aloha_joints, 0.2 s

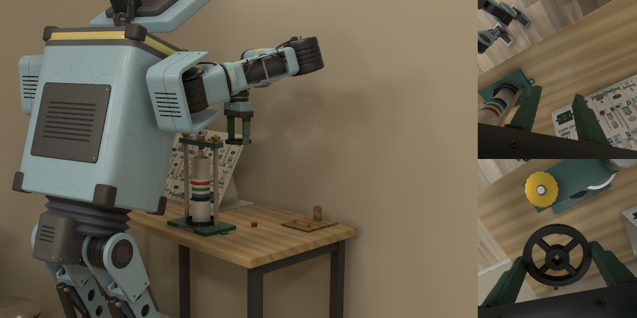R joints 128 39 -108 117 101 -79 102, 415 -156 294, 0 0 -100, 47 88 0, 83. L joints 110 50 -83 124 -85 96 -161, 389 203 308, 0 0 -100, 82 57 1, 42. Torso joints 471. Base. Camera -1302 -1255 570, 83 53 -16, 54 -84 0
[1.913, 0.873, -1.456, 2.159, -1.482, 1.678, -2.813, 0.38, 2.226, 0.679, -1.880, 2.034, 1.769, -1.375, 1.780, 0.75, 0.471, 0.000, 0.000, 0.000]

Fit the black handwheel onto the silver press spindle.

[1.917, 0.873, -1.453, 2.161, -1.480, 1.680, -2.811, 0.38, 2.282, 0.569, -1.821, 1.966, 1.865, -1.419, 1.839, 0.67, 0.470, 0.000, 0.000, 0.000]
